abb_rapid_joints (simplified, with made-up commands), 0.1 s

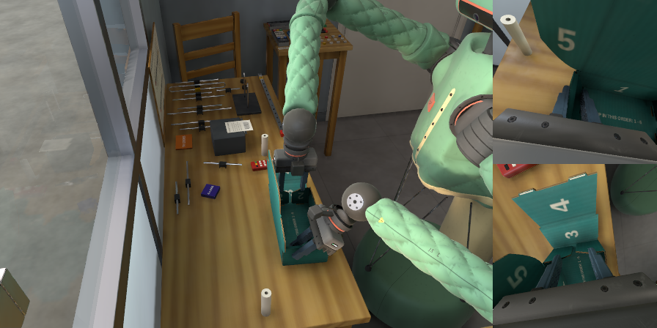R joints 118 -7 -110 96 -64 66 -12, 574 329 855, 3 0 -100, -97 -26 -3, 50. L joints 118 103 -118 141 50 -70 59, 544 533 828, 65 18 -74, 26 -97 0, 21. Torso joints 464. Camera 550 1138 1601, 15 -76 -64, -98 -17 -2
T_ROB_R: MoveAbsJ [118.1,-7.1,-110.3,95.9,-64.2,65.6,-12.2], v10, fine, tool0;
T_ROB_R: g_MoveTo 50.4;
T_ROB_L: MoveAbsJ [117.8,103.3,-118.4,141.0,49.6,-70.3,58.9], v10, fine, tool0;
T_ROB_L: g_MoveTo 21.4;
Set_torso [464.0];

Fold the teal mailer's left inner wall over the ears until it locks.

T_ROB_R: MoveAbsJ [117.8,-7.4,-110.9,96.1,-65.0,64.7,-11.8], v50, fine, tool0;
T_ROB_R: g_MoveTo 50.3;
T_ROB_L: MoveAbsJ [117.2,103.7,-118.5,140.3,49.6,-69.0,58.2], v40, fine, tool0;
T_ROB_L: g_MoveTo 17.2;
Set_torso [462.9];
